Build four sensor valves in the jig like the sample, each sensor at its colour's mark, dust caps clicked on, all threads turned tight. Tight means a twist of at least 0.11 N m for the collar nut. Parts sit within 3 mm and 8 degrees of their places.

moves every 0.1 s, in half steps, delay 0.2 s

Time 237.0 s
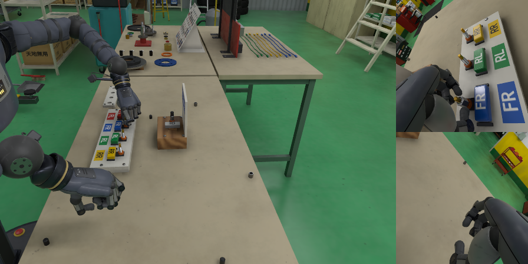C532 R451626369506600503587494549015t517526606i517568608m507544574r490540566l479539559e360576313 L436648497503600496448505585012t518472607i518434608m506457574r490460566l479461559e372576576

L499500502500442500500
L502500501500438500500e501536498
L502500501501424498500
L500500500501408498500e539546470
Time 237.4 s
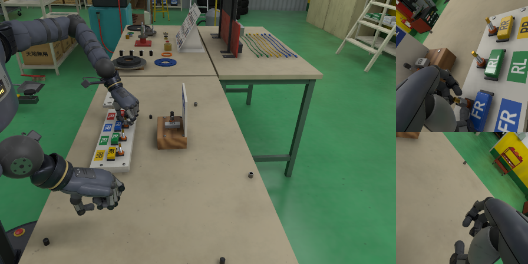C532 R451626369506600502587494549015t517526606i517568608m507544574r490540566l479539559e360576313 L435648498504600497415505553012t518472607i518434608m506457574r490460566l478461559e371580577

L500498500501396498500
L500498500501394498500e577542435
L498500499500410500500
L498500499502432501500
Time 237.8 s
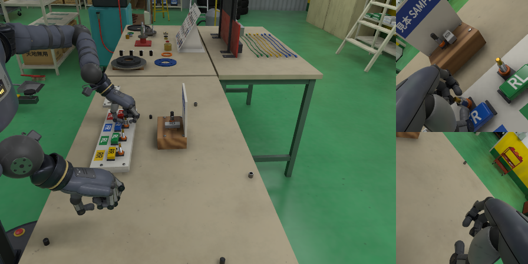C532 R450626369506600502587494549015t517526606i517568608m507544574r490540566l479539559e360576313 L435647498505600500400505497012t518472607i518434608m506457574r490460566l478461559e378587572

L497502501502460501500
hold
hold
L500500500502500501500
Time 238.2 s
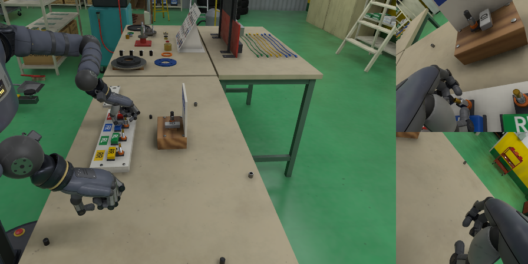C532 R451626369506600503587494549015t517526606i517568608m507544574r490540566l479539559e360576313 L435647498506600502414506448012t518472607i518434608m506457574r490460566l478461559e388594561

hold
hold
Lt500496500i500504500e503492499
L500500500500502500500t499495500i500505500
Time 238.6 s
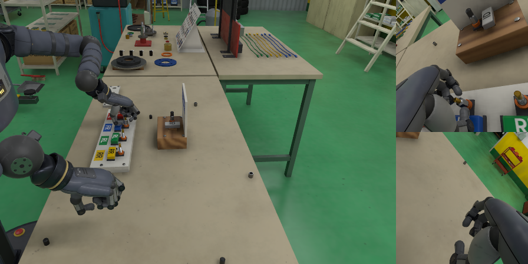C532 R451626369506600502587494549015t517526606i517568608m507544574r490540566l479539559e360576313 L435647498505600503415506447012t518472607i518434608m506457574r490460566l478461559e388594561

L500500500i500505500
L500500500500504500500i501505500
L500500500500522500500i500505500
L500500500500548500500t500502500i500503500
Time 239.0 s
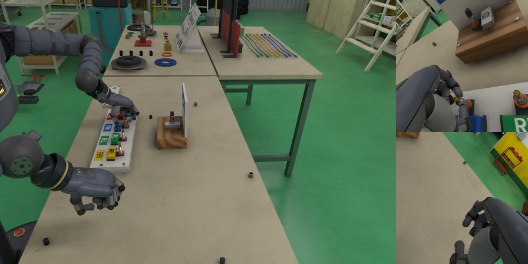C532 R451626369506600503587494549015t517526606i517568608m507544574r490540566l479539559e360575313 L435647498505600503415506448005t517468607i518438608m506457574r490460566l478461559e389593561

L499500502500576500500t501499498i500503498
L501502503499596502500t501494496i501505496m500500497r500500497l501499498e430456565
L502500501499604502500t501491495i502508495
L501500498499602502500m500500497r500500497l501499497e446450542
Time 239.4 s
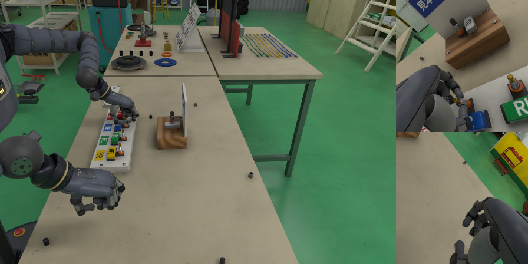C532 R451626369506600503587494549015t517526606i517568608m507544574r490540566l479539559e360575313 L435648498505600502403506478005t517469607i518441608m506457574r490460566l478461559e382589568

L501498498498586499500t500491496i501509496m500500497r500500497e469446523
L503498499497568498500i501509496m500500497l500500498
L503498499497558501500t501491496m500500497r500500497l500500498
L500500500497556501500e513450489
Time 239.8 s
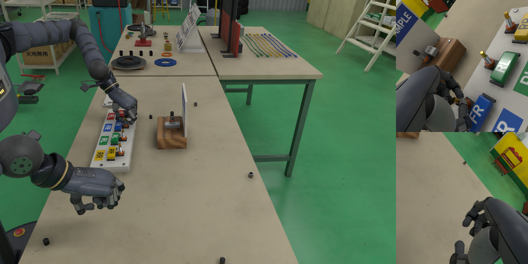C532 R451626369506600502587494549015t517526606i517568608m507544574r490540566l479539559e360576313 L435648497504600499412504547003t517467606i519441608m506456570r490460562l479460556e372579576

L502500501498554499500m500500497r500499497l500499498
L503500499500550500500e511500493
L501500498500548500500m500500497r500499498l500499498e504540500
L499500497500552500500e504560498
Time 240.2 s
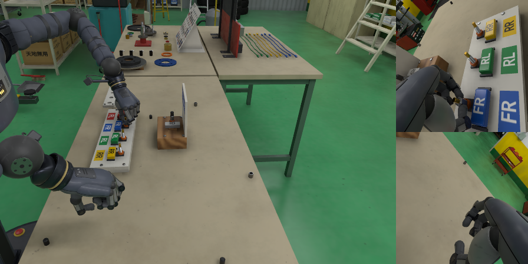C532 R451626369506600502587494549015t517526606i517568608m507544574r490540566l479539559e360576313 L435648497503600496439505579003t517467607i518442608m506456567r490460559l479460554e374569575

L499500497500568500500e512580488
L499500497499588502500m500499499r499499499l500499499
L499500497499602502500
L500500496500608500500
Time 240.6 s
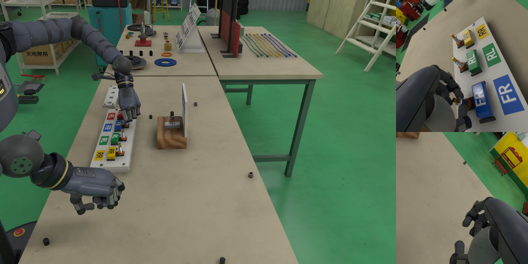C532 R450626369506600502587494549015t517526606i517568608m507544574r490540566l479539559e360576313 L436648497502600496475505597003t517467607i518442608m506456564r490459557l478459552e375580574

L498500496500608500500m500499499r500499499l500500499
L497500498500608500500e576502422
L497500498502594501500e565490428
L498500499503574502500e552484438
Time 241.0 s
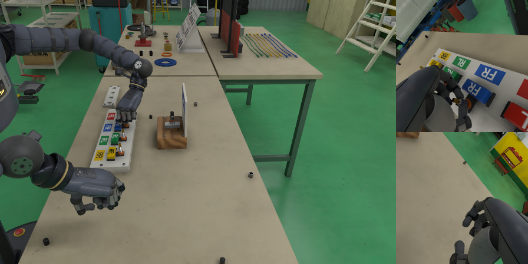C532 R451626369506600502587494549015t517526606i517568608m507544574r490540566l479539559e360576313 L435648497498600495548506587003t517467607i518442608m506455563r490458556l478458551e389588563

L498500499503546502500
L497500501502520501500
hold
L499500502
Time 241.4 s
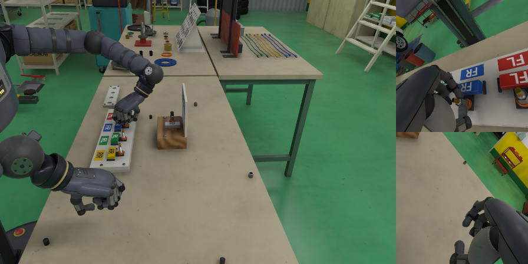C532 R451626369506600503587494549015t517526606i517568608m507544574r490540566l479539559e360576313 L435648496495600496587506550004t517467607i518442608m506455562r490457556l478458551e399586550

hold
Lt501493497i501507497
Lt500498499i500502499
L499500502501496498500t500501500i500499500
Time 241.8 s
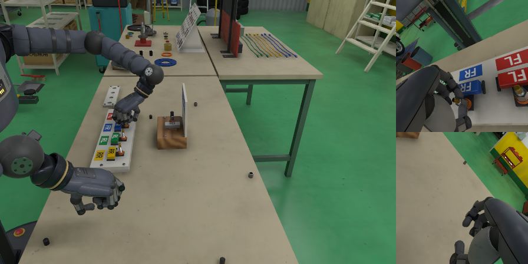C532 R451626369506600502587494549015t517526606i517568608m507544574r490540566l479539559e360576313 L435648496494600497588506548004t517467607i518442608m506455562r490457556l478458551e399586550

L499500502501476498500t500503500i500498500
L502500501500452500500t500504501i500497499e473498537
L502500501500424500500t500505501i499496500
L501498503500404500500t500503500i499494500m500501505r500500503l501502504
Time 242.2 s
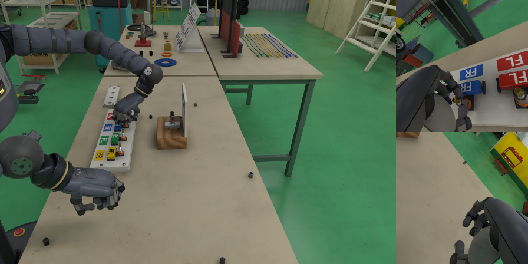C532 R451626369506600503587494549015t517526606i517568608m507544574r490540566l479539559e360576313 L435648496495600497584505554006t517468607i518441608m506455562r490457556l478458551e398586552

L500500504498394499500t500501499m500502507r500501504l500501503e424492578
L501498503498392499500i500498500m500501508r500502507l501502506
L501498503498398499500m500500506r500501504l500501503
L502500501499404497500m500500505r500500504l500500503e442466544
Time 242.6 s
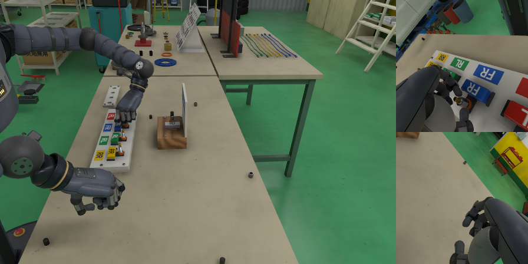C532 R451626369506600503587494549015t517526606i517568608m507544574r490540566l479539559e360576313 L435648497498600496534505594012t517473607i517435608m506456567r490458558l478460553e386585565

L502500501499418497500r500500502l500500502
L500496500498434499500r500500502
L497498501498446499500r500500502e488462509
L499500502500448500500r500500502l501500501
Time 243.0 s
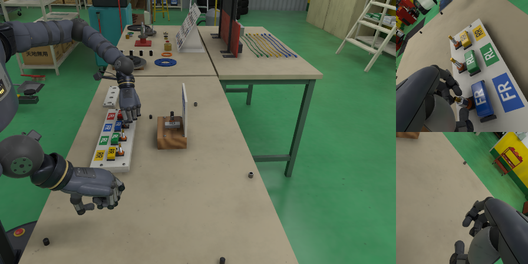C532 R451626369506600503587494549015t517526606i517568608m507544574r490540566l479539559e360576313 L436648497502600496466505594012t517472607i518435608m506457574r490459564l478460557e374579575

L497500501500448500500
L498500499500446500500r500501501l501500501
L500500500500444500500
L501498503500440500500e497536501
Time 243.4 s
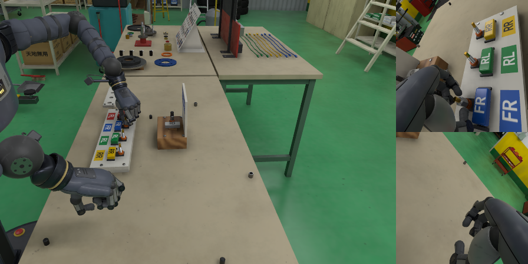C532 R451626369506600503587494549015t517526606i517568608m507544574r490540566l479539559e360576313 L436648497503600496433505574012t517472607i518435608m506457574r490459566l479461559e372573576

L499500502501428498500
L500500500501410498500e533546476
L500498500501398498500
L500498500501394498500e575542438
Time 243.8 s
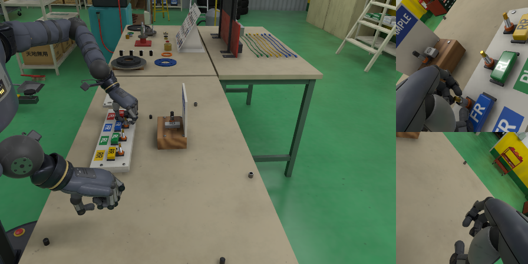C532 R451626369506600502587494549015t517526606i517568608m507544574r490540566l479539559e360576313 L435648498504600498407505537012t517472607i518435608m506457574r490460566l479461559e372581576

L498500499501406498500
L499500497503426499500e561524443
L498502499502456501500
L500500500502482501500
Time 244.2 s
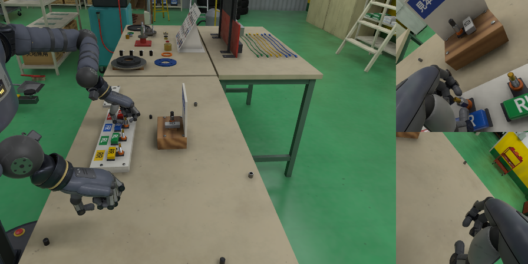C532 R451626369506600502587494549015t517526606i517568608m507544574r490540566l479539559e360576313 L435647498506600501406506466012t517472607i518435608m506457574r490460566l479461559e384590566

hold
hold
Lt501498500i500502500
Lt501495500i501505500
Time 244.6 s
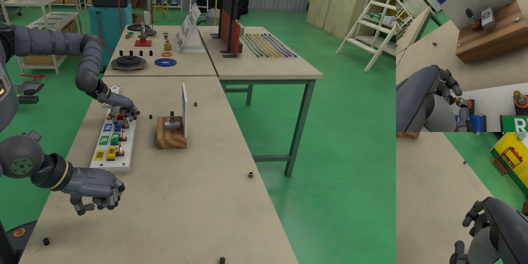C532 R451626369506600502587494549015t517526606i517568608m507544574r490540566l479539559e360576313 L435647498506600503415506448012t517472607i518435608m506457574r490460566l479461559e389592561

Li500505500
L499500502500504500500t500496500i500505500
L499502502499524502500i501505500
L500502500499548502500i501505500
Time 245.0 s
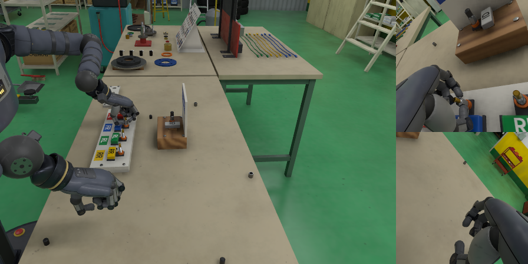C532 R451626369506600503587494549015t517526606i517568608m507544574r490540566l479539559e360576313 L435647498505600503415506448005t518468607i518439608m506457574r490460566l479461559e389592561

L502500501500576500500t500501499i500502499
L502500501500596500500t501497497i501504497m500500498r500500497l500500498e431458563
L499500502500604500500t501492495i501507495m500500497
L500500500499602502500m500500497r500500497l500500497e443452543
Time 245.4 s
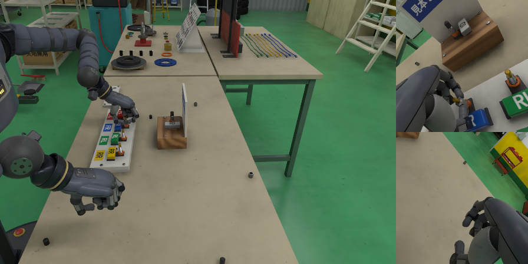C532 R451626369506600503587494549015t517526606i517568608m507544574r490540566l479539559e360576313 L435648498505600501401505488004t518468607i518442608m506457574r490460566l479461559e382588568

Re502500501 L501500498497586501500t500491496i501509496m500500497r500500497e472440523
L501498498496566500500m500500497r500500497l501499498
L501498498497556501500m500500497r500500497l501499498
L501500498497554501500m500500497r500500497l501499498
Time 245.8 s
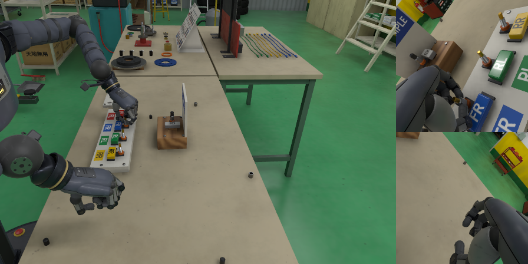C532 R450626369506600502587494549015t517526606i517568608m507544574r490540566l479539559e360576313 L435648497504600498415504553003t518467606i518442608m506456570r490460562l479460556e372577576

L502500501498552499500
L502500501499550497500m500500497r500499497l500500498e508504495
L503500499500550500500e501546503
L501500498500550500500m500500497l500500498e500566500
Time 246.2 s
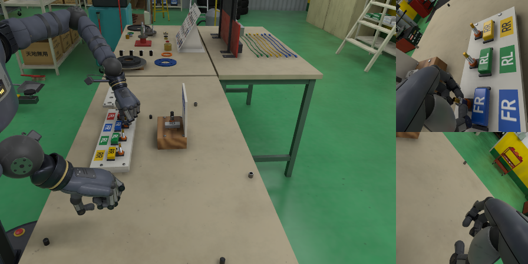C532 R451626369506600502587494549015t517526606i517568608m507544574r490540566l479539559e360576313 L435648497503600496441505581003t518467606i518442608m507456567r490460559l479459554e374568575

L501500498500562500500e511572490
L499500497500584500500m500499498r500499499l500499499
L499500497499600502500
L499500497499606502500
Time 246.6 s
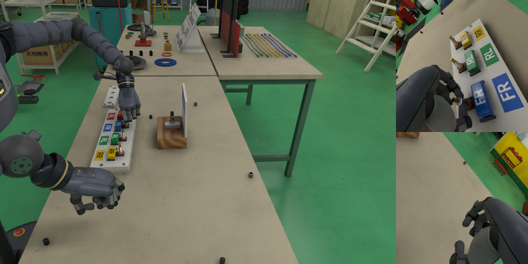C532 R450626369506600502587494549015t517526606i517568608m507544574r490540566l479539559e360576313 L436648497501600495489505599003t518467606i518442608m507456563r490459557l479459552e377582573

L498500496499608502500r499499499
L498500496500608500500e579504421
L497500498502598501500
L497500498502580501500e553488436
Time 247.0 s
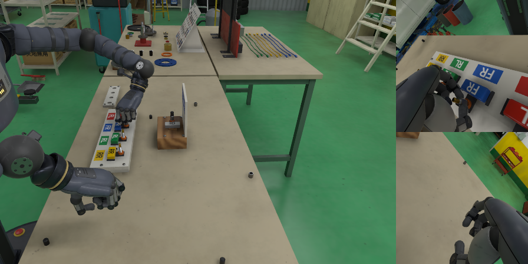C532 R451626369506600502587494549015t517526606i517568608m507544574r490540566l479539559e360576313 L435648497497600494553506584003t518467606i518442608m507455563r490458556l478458551e388587563

L498500499502552501500
L497500501503524499500
hold
hold
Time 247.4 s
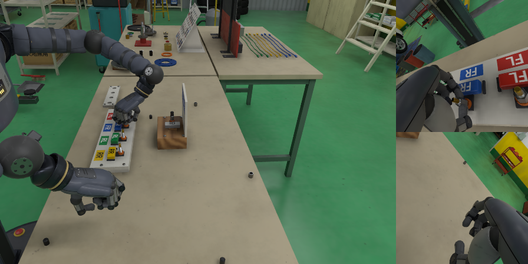C532 R451626369506600503587494549015t517526606i517568608m507544574r490540566l479539559e360576313 L435648496495600496587506549003t518467606i518442608m507455563r490458556l478458551e399585551

L500500500502500501500
hold
hold
Lt501492496r500499500
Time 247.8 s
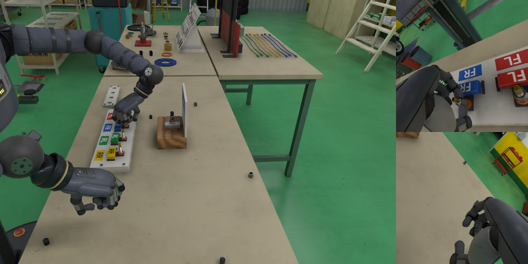C532 R451626369506600502587494549015t517526606i517568608m507544574r490540566l479539559e360576313 L435648496495600497587506548003t518467606i518442608m507455563r490458556l478458551e399585550

L500500500500496500500t501496498i501504498
L500500500500476500500t500501500i500499500r500501500e490494517
L500500500500450500500t500502500i500498500r500501500
L501500503500424500500t500504501i500497500
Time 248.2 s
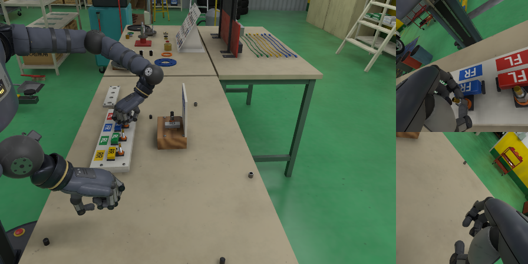C532 R451626369506600503587494549015t517526606i517568608m507544574r490540566l479539559e360576313 L435648496495600497584506554003t518467606i518442608m507455563r490457556l478458551e398585551

L501500503500404500500t500504500i500496500e437500572
L501498503500394500500t500505500i499494500m500501504r500501502l500501502
L501498503498394499500t500501500m500501506r500501506l500501503
L501498503499398497500m500500506l501503504e428478559
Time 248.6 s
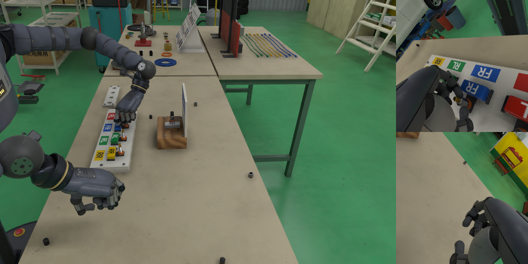C532 R451626369506600503587494549015t517526606i517568608m507544574r490540566l479539559e360576313 L435648497497600496543505590009t518471607i518438608m507455563r490458556l478458551e390585561

L501500503501404498500t500499500m500500506l501501505e445458544
L499498502498420499500m500500506r500500502e461452530
L499500502498438499500r500500502l500500503
L499500502499446497500r500500502
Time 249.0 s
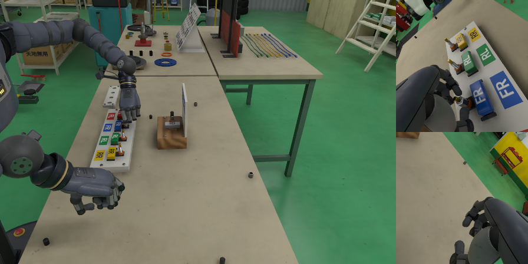C532 R451626369506600503587494549015t517526606i517568608m507544574r490540566l479539559e360576313 L436648497501600496472504596012t518472607i517434608m507456571r490459562l479461557e377580573

L500500500501450498500r500500502l500500502e496458502
L498498499500450500500r500500502
L498500499499448502500
L499502502500446500500
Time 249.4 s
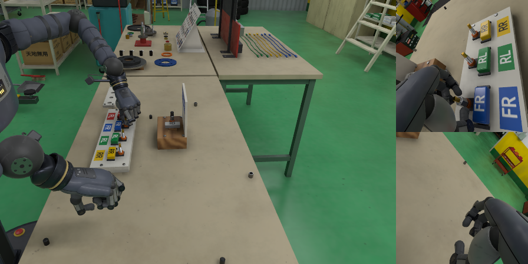C532 R451626369506600502587494549015t517526606i517568608m507544574r490540566l479539559e360576313 L436648497503600496438505578012t518472607i517434608m507456574r490459565l478461559e373571576

L501500503500446500500
L501498503500438500500
L499500502501418498500e526542481
L500500500501402498500
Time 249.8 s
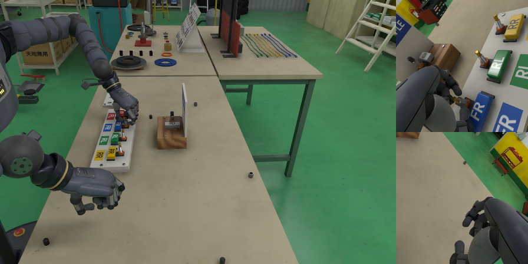C532 R451626369506600502587494549015t517526606i517568608m507544574r490540566l479539559e360576313 L435648498504600497412505548012t518472607i517434608m507456574r490459566l478461560e372576577

L501498498501396498500
L498498499503400499500e575538438
L498500499502418501500
L498502499502442501500
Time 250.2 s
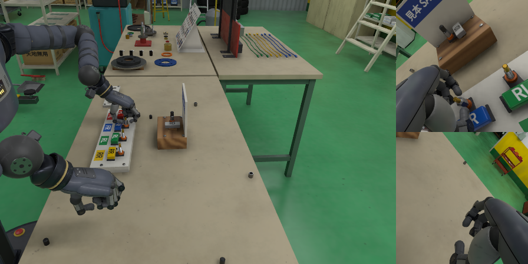C532 R451626369506600502587494549015t517526606i517568608m507544574r490540566l479539559e360576313 L435648498505600500402505480012t518472607i517434608m507456574r490459566l478461560e380585570

L498502499502472501500
L497502501502492501500
hold
hold
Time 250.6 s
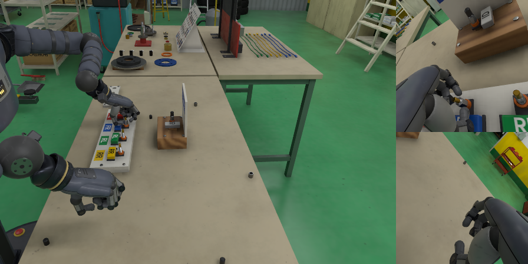C532 R451626369506600503587494549015t517526606i517568608m507544574r490540566l479539559e360576313 L435648498505600502415505448012t518472607i517434608m507456574r490459566l478461560e389591561

Lt500495500i501506500
hold
Li501506500
L500498500500504500500i501506500
L500500500500524500500i501506500
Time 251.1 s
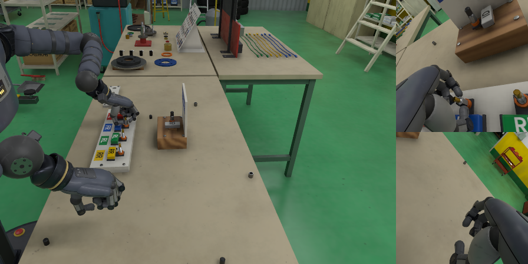C532 R451626369506600503587494549015t517526606i517568608m507544574r490540566l479539559e360576313 L435648498505600503415505448005t518468607i518439608m507456574r490459566l478461560e389591561

L500500500500548500500t500501499i500502499e468474537
L500500500500576500500t500497497i500504496m500500498r500500498l500500498
L502500501500596500500t500493496i501507495m500500497r500500497l501500497
L500500500499604502500t500492496m500500497e430456558
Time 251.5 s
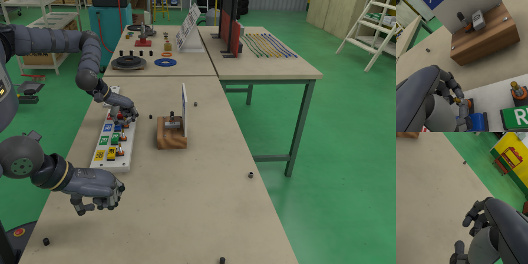C532 R451626369506600503587494549015t517526606i517568608m507544574r490540566l479539559e360576313 L435648498505600502407505463004t518468607i519442609m507456574r490459566l478461560e386588565

L500500500499602502500t501491496i502510496m500500497r500500497l501499497
L501500498497586501500m500500497r500500497e473442521
L501500498496566500500m500500497l500500498
L500500500497556501500i501510495m500500497r500500497l500500498
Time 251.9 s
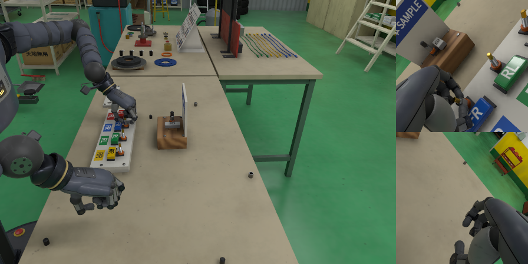C532 R451626369506600502587494549015t517526606i517568608m507544574r490540566l479539559e360577313 L435648498504600500406504534003t518467606i518442608m507456570r490460563l479460557e374579575

L500500500498554499500e515444488
L503500499498550499500m500500497r500499497l500499498
L504500500500544500500e511496493
L503500499500544500500m500500497r500499498l500499498e496544507
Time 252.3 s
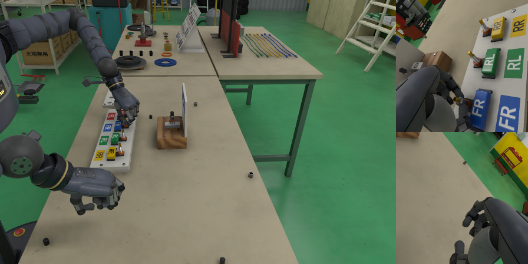C532 R451626369506600502587494549015t517526606i517568608m507544574r490540566l479539559e360576313 L435648497503600496430505572003t518467607i518442608m507456567r490460559l479460554e374567575

L498500499500546500500e495564509
L498500499500550500500e499566502
L501500498500570500500t500491495m500499499r499499499l500499499e518570485
L499502497499592502500
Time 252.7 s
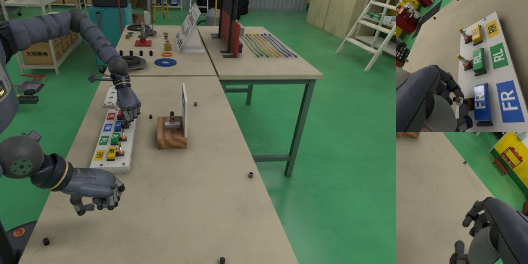C532 R451626369506600502587494549015t517526606i517568608m507544574r490540566l479539559e360577313 L436648497502600496457505590003t518467607i518442608m507456564r490459557l478459552e375572575

L499500497497604501500
L499500497499608502500e576520434
L499500497500608500500
L498500496500604500500e574500421
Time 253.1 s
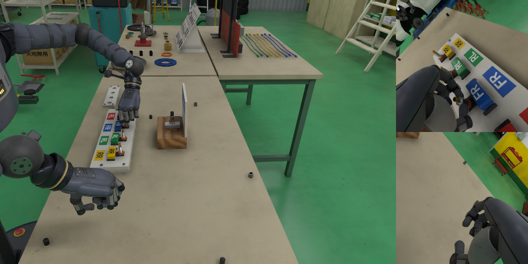C532 R451626369506600502587494549015t517526606i517568608m507544574r490540566l479539559e360576313 L435648497498600494527506596003t518467607i518442609m507455563r490458556l478458551e386585565

L497500498502588501500
L498500499502568501500e542482446
L500500500503538499500
L500500500503514499500
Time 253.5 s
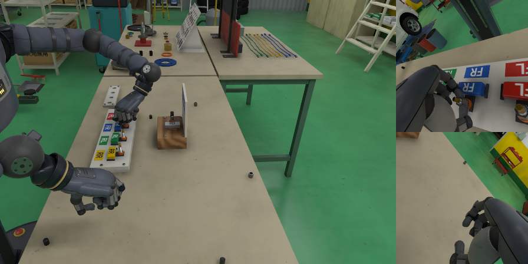C532 R451626369506600502587494549015t517526606i517568608m507544574r490540566l479539559e360576313 L435648496495600496578507562003t518467607i518442609m507455563r489458556l478458551e397585554

L499500502
hold
hold
hold
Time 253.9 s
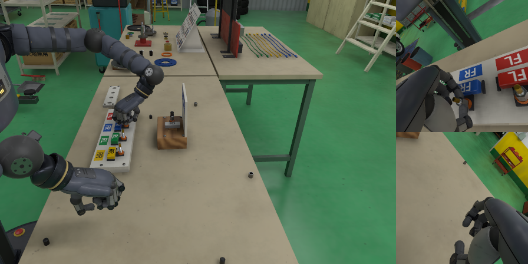C532 R451626369506600502587494549015t517526606i517568608m507544574r490540566l479539559e360576313 L435648496494600497588506548003t518467607i518442609m507455563r489458556l478458551e400583550

Lt500495498i501505497
L500500500500494500500t499500500i500501500
L500500500500476500500t500502500i500499500
L500500500500452500500t500503501i499497500
